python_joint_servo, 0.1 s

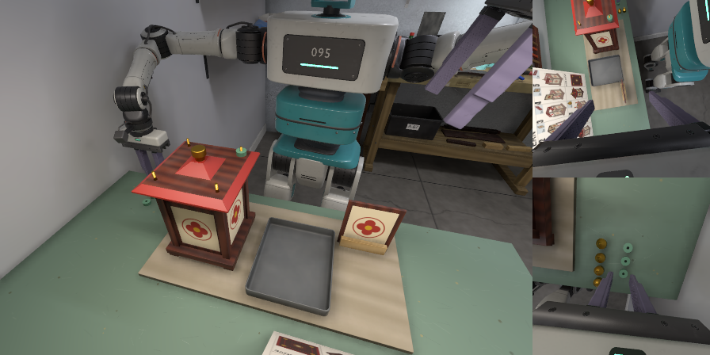R joints 92 81 -108 107 -94 75 21, 387 -430 54, 0 0 -100, 11 -99 0, 38. L joints 131 60 -94 99 -51 103 -36, 386 245 409, 2 -31 -95, -100 -8 0, 128. Torso joints 371. Base. Camera 840 122 552, -73 -28 -62, -37 93 1
right.servo_j([1.610, 1.406, -1.881, 1.869, -1.647, 1.308, 0.364])
right.gripper.move(0.038)
left.servo_j([2.288, 1.041, -1.637, 1.721, -0.886, 1.799, -0.631])
left.gripper.move(0.128)
torso.move(0.371)
base.move(0.000, 0.000, 0.000)

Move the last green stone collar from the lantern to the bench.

right.servo_j([1.676, 1.390, -1.807, 1.932, -1.601, 1.439, 0.434])
right.gripper.move(0.041)
